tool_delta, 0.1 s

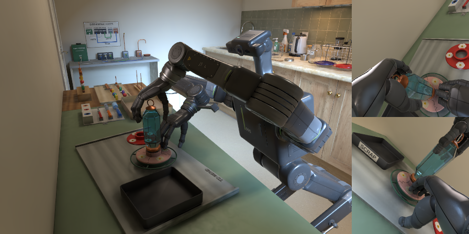R -21 439 826, -23 94 -23, -68 -33 -65, 67, tips 15 6 124, 21 89 126, 4 88 125, -12 89 122, -28 91 109. L -84 304 770, 0 100 -1, 100 0 -2, 68, tips 15 -5 124, 21 -88 125, 4 -89 126, -13 -89 122, -28 -91 108. Base. Camera 1332, -1 37 93, 100 2 0

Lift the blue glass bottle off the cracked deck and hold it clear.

R500497505503500500496t500500500i501493500m500500500r500499500l500500500 L499501501499501551499t500500500i500500500m500499500r500500500l500501500 B500500500
